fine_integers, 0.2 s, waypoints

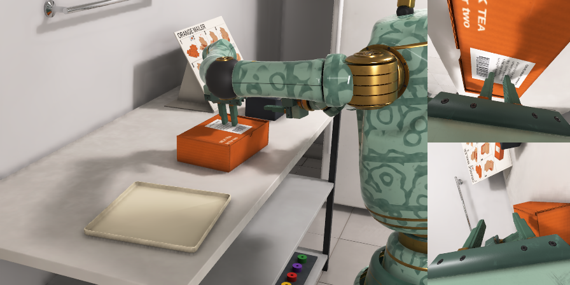R 508 -121 152, 98 -14 -14, -14 -1 -99, 60. L 578 -26 89, 2 -32 -95, 100 6 0, 20. Base. Camera -284 1415 632, 50 -79 -34, -84 -54 1
50797,-12075,15162,-12589,14055,-12531,5956,57801,-2637,8904,19760,21016,-3209,2046,0,0,0

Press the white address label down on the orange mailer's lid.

50914,-12057,15120,-12475,14000,-12649,5956,57801,-2637,8904,19755,21052,-3219,2016,-31,61,-4
